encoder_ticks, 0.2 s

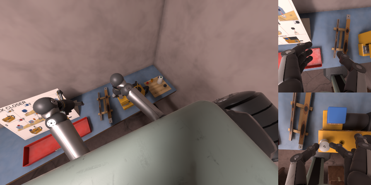R joints 11 -2 -26 106 -2 -105 106, 512 -45 213, 21 3 -98, 21 -98 2, 26, tips 0 -24 145, 23 84 142, 0 20 146, -23 84 142. L joints 3 -7 11 121 -2 -100 75, 524 264 253, 40 -4 -92, -9 -100 1, 68, tips 0 44 145, 23 -42 147, 0 -42 147, -23 -42 147. Torso joints 930. Base. Camera 116 -28 842, 48 -22 -85, -41 -91 0
2175,2026,1749,3250,2020,854,3259,26,0,-24,145,23,84,142,0,20,146,-23,84,142,2078,1967,2168,3427,2022,915,2903,68,0,44,145,23,-42,147,0,-42,147,-23,-42,147,930,0,0,2048

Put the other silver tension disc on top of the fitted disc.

2171,2029,1748,3244,2021,864,3259,11,0,-20,144,23,84,142,0,13,144,-23,84,142,2078,1967,2168,3427,2022,915,2903,69,0,45,145,23,-42,147,0,-42,147,-23,-42,147,930,0,0,2048
